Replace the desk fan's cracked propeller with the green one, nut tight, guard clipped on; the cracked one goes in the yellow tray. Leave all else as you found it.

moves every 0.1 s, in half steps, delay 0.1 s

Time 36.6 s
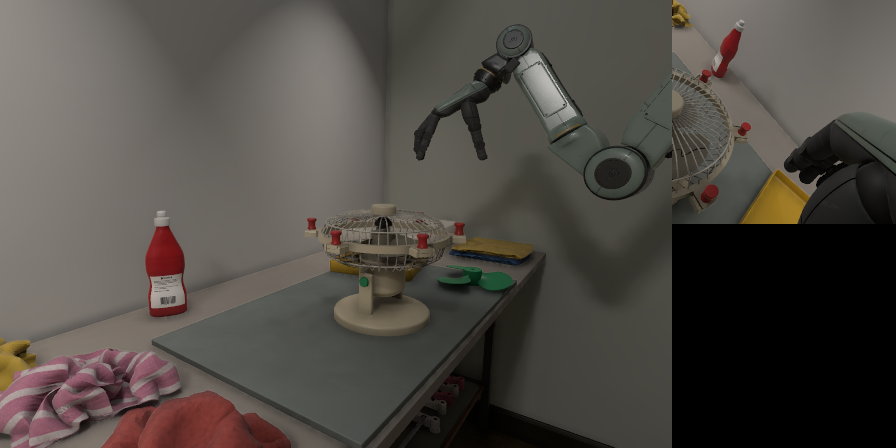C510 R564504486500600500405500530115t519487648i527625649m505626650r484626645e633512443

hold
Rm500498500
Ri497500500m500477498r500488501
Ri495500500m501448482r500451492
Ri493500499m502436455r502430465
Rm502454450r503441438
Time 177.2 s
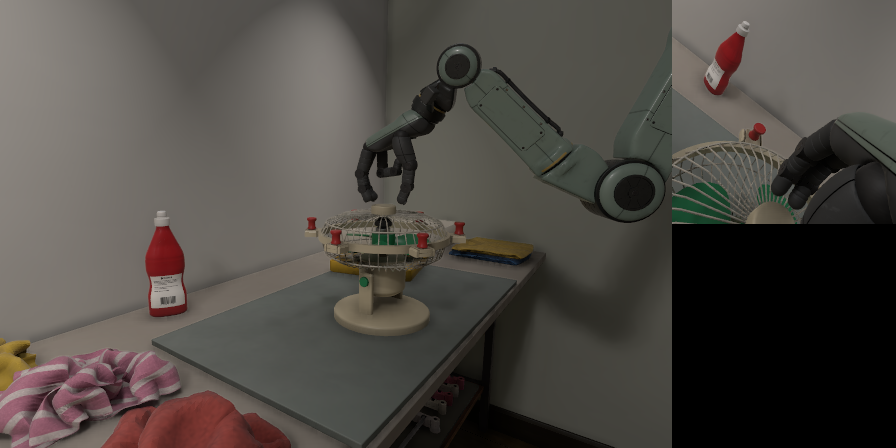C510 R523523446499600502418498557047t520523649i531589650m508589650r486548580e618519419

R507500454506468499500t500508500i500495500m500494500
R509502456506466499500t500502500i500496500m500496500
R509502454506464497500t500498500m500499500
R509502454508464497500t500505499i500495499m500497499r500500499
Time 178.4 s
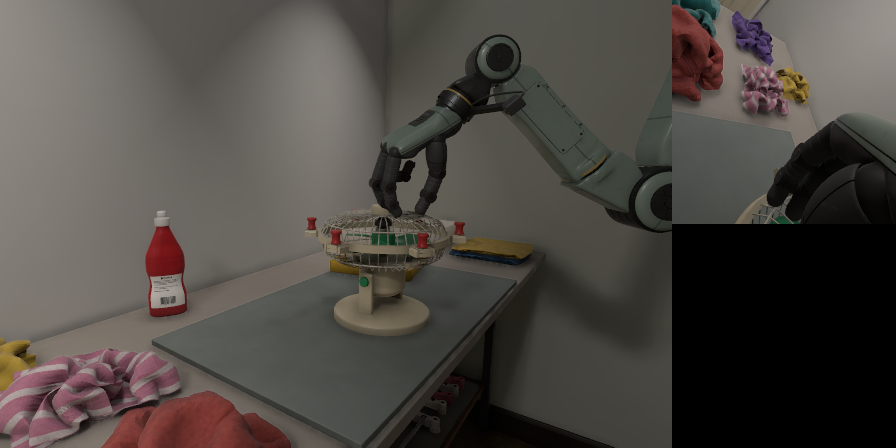C510 R528525417495598518402499479026t520533648i531579650m508579650r487548580e626522413

R505522469504474497500
R503532481504480497500
R503532491502488500500
R502528500
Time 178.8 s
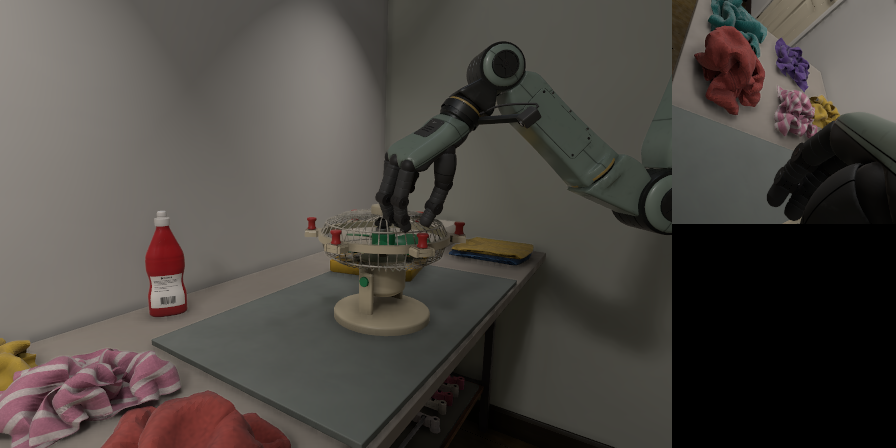C510 R529530410493597522408503460026t520533648i531579650m508579650r487548580e629522412

R501522506
R501528508t500500501
R500536510
R498544512
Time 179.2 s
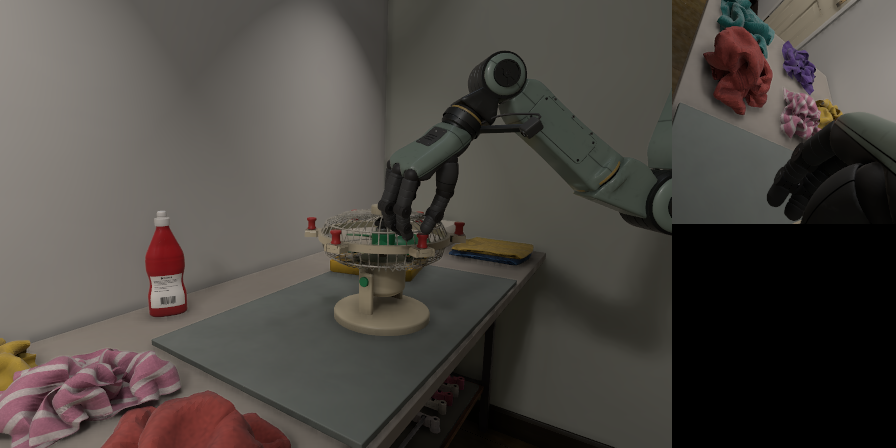C510 R530533410492597522409502458024t519535647i531579650m508579650r487548580e630523412

Rt501497502
R496544511t501496502
Rt501494503
hold
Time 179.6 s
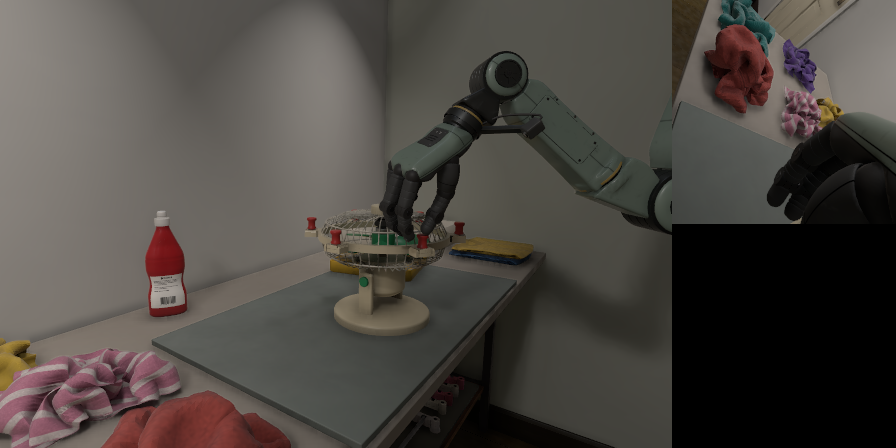C510 R530533410493597522409503459022t519537647i531579650m508579650r487548580e630523412

R496540511t501493503
R495528507t502492503
R492512503t502491503
R490494502t502491503
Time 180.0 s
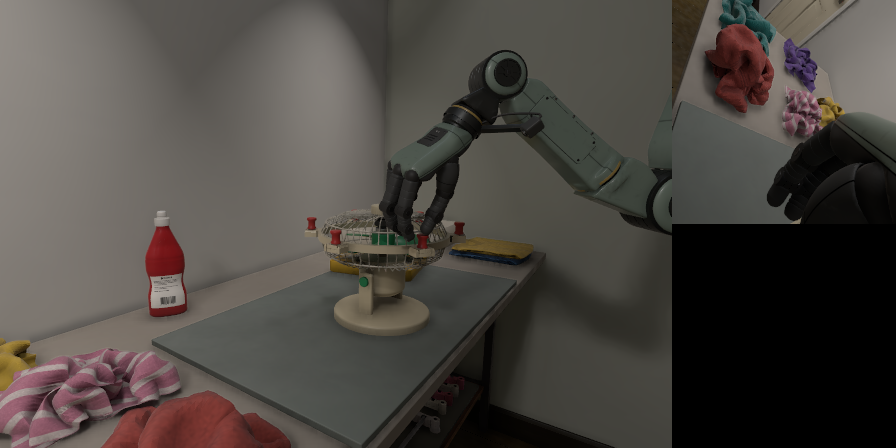C510 R530533410494597522409503459022t519537648i531579650m508579650r487548580e630523412

R488480502498502500500t501492502
R470476503496508501500t500497500
R448484502496512499500t499503498
R422492504497518494500t499505498
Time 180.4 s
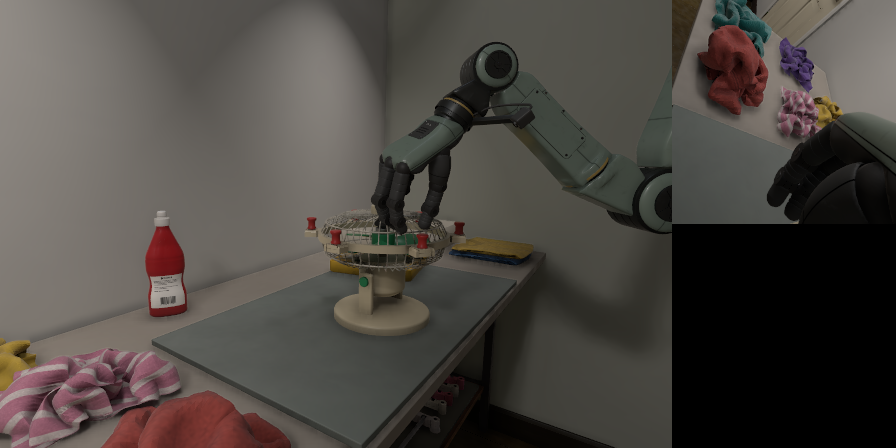C510 R526529410495598521408504461031t520528651i531579650m508579650r487548580e625521412

R406498507497522492500
R401500516496524490500
R407500525496526490500
R414500532497524494500
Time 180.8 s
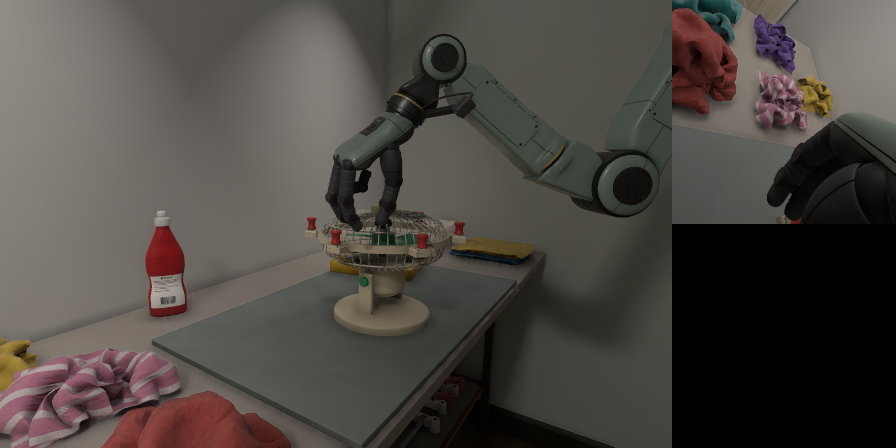C510 R508529412505598519404509475027t520533649i531579650m508579650r487548580e606514412

R424504532497520496500
R445514525497514496500
R468522515
R487524508500502502500
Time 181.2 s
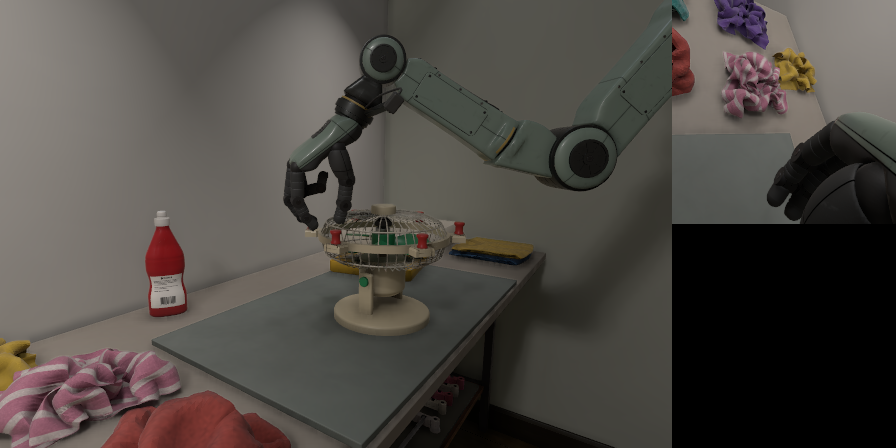C510 R492530418513598515402515490026t519533649i531579650m508579650r487548580e592505414

R501522504500502502500
R507522503t500501500
R509530505
R509538509
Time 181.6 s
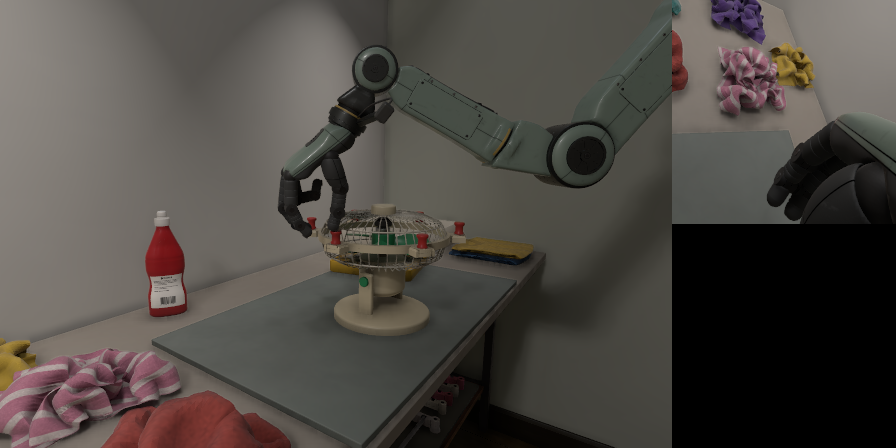C510 R490533418513598515401514491026t519534649i531579650m508579650r487548580e591504414

R510542511
R509544509
Rt500497501
hold
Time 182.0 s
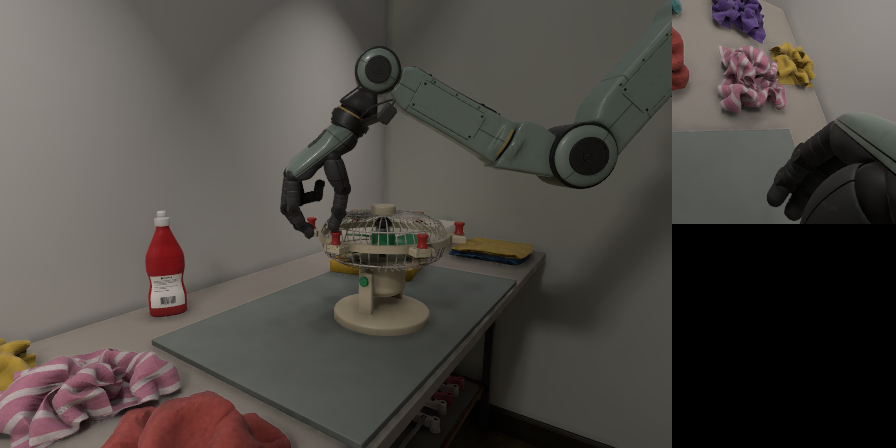C510 R491533419513598515401514491023t520537648i531579650m508579650r487548580e592505414

Rt500495502
R505540507t499495502
R501528504t499494502
R494512503
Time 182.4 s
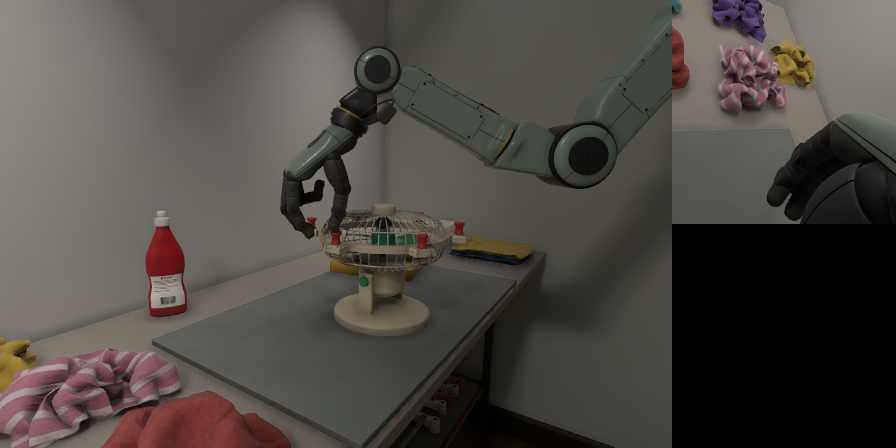C510 R491533419513598514401514491023t520536647i531579650m508579650r487548580e592505414

R492494503t499493502
R493476509498502502500t499495502
R486472529496508503500t500499500
R475482549496512501500t500503499
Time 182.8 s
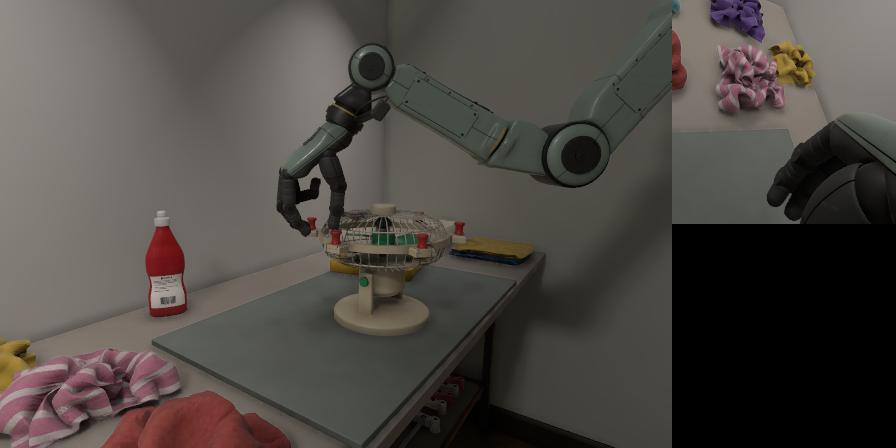C510 R489532420514598514401515492030t519530650i531579650m508579650r487548580e590503415

R462494569494516499500t501504499
R457498584492522499500
R462500593492526499500
R473500596492526499500
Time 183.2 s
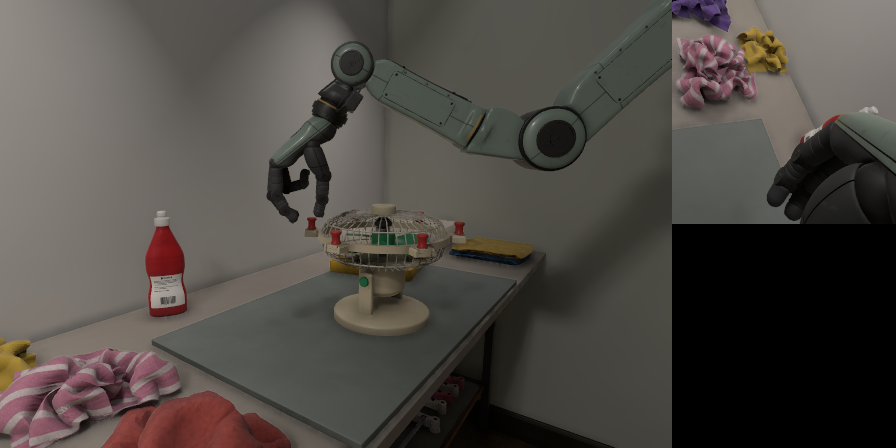C510 R482529433516598507401516504027t520533649i531579650m508579650r487548580e583497422

R482500592494524501500
R487504585494520501500
R492514562496514501500
R494522537498510500500
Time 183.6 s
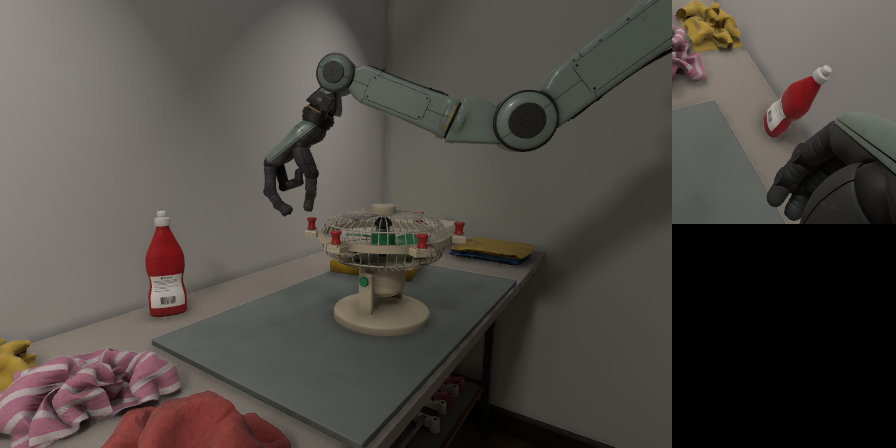C510 R478530453518598498404517521026t520533649i531579650m508579650r487548580e578489431

R499524516
R502522502
R508522497
R512530496t499500500
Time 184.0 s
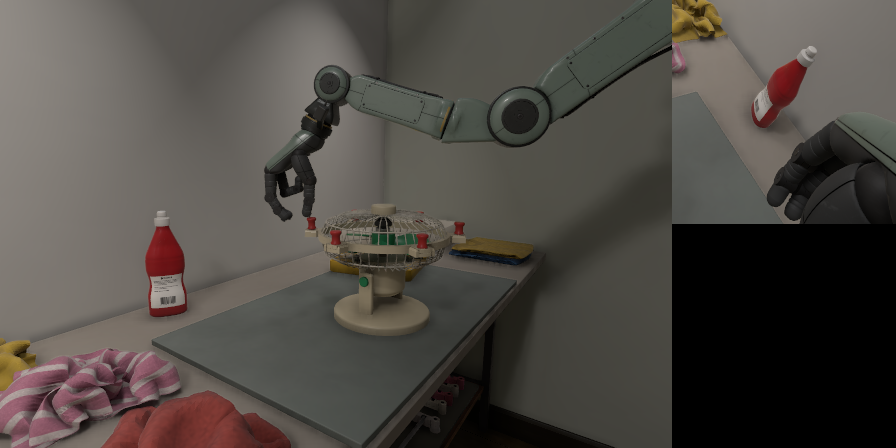C510 R477533458517598496405518525026t520533649i531579650m508579650r487548580e578488434

R514536498
R514542498
R512544496t499496501
Rt499495501
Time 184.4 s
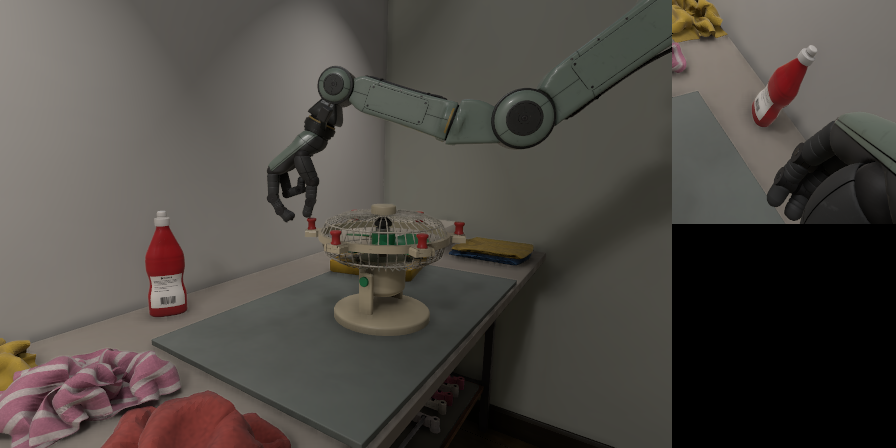C510 R478534458517599496405517525022t520537648i531579650m508579650r487548580e579489434

Rt499493502
Rt499492502
R506540499t499491503
R500528500t499491503
